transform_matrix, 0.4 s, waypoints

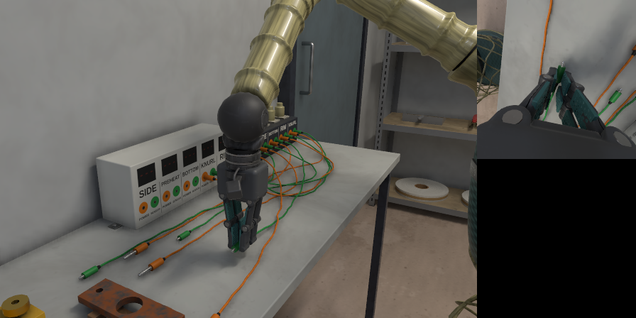R 609 135 46, 1 1 -100, 97 -22 0, 11. Camera 423 799 433, 26 -91 -32, -96 -28 -1
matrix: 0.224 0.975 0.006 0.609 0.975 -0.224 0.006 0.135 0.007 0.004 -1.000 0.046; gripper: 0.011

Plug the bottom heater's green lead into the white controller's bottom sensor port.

matrix: 0.497 0.868 0.010 0.626 0.868 -0.497 0.006 0.097 0.010 0.006 -1.000 0.089; gripper: 0.006
